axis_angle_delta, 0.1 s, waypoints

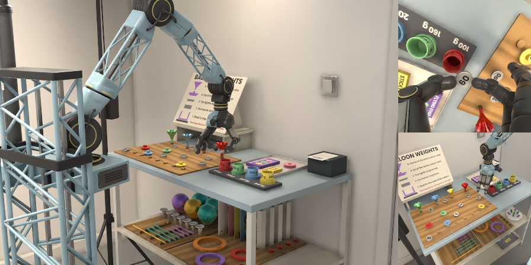R 653 -191 90, 0 0 -100, -16 99 0, 27, tips 0 -27 158, 30 94 176, 0 23 160, -30 95 176. Camera -1037 -1296 584, 79 57 -20, 58 -81 -1

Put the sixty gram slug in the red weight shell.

position: -1.5 -2.6 -0.4; rotation: -0.59 0.63 0.50 0.6; gripper: 1.3; thumb: 0.0 0.6 -0.3; index: 0.0 0.0 0.0; middle: 0.0 -1.0 -0.5; ring: 0.0 0.0 0.0
